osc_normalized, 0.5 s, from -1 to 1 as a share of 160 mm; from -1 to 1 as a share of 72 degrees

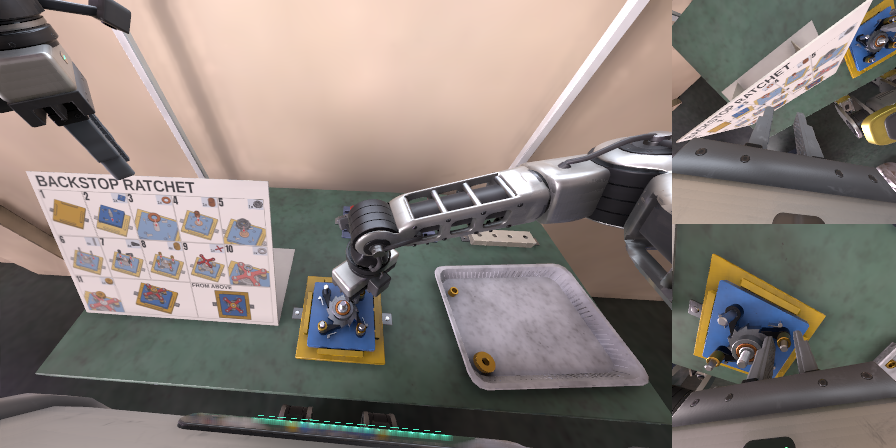R 311 -34 57, 0 -1 -100, 66 -75 1, 27. L 345 304 331, 0 0 -100, -73 -68 0, 30. Base. Head 4 50. Camera 117 5 500, 64 4 -77, 7 -100 0

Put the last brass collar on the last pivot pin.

[0.039, -0.223, 0.289, 0.001, -0.001, 0.098, 0.51, 0.000, 0.000, 0.000, 0.000, 0.000, 0.000, 0.46, 0.000, 0.000, 0.000, 0.000, 0.000]
